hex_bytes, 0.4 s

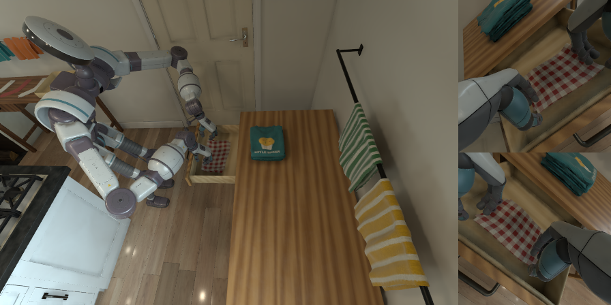R -310 1134 778, -34 94 -1, 94 34 4, 22, tips 21 37 153, 30 79 155, 6 79 154. L -288 1137 974, -32 94 7, -93 -33 19, 31, tips 22 -32 153, 30 -84 155, 6 -84 155. Base. Camera 1886, -10 81 58, 99 12 0

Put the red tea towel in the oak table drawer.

7828AB65B6EC8087F9CCC7FD7ED7FF80080C80080080080079A762670908805802C2D800800800800816800800800800800800800
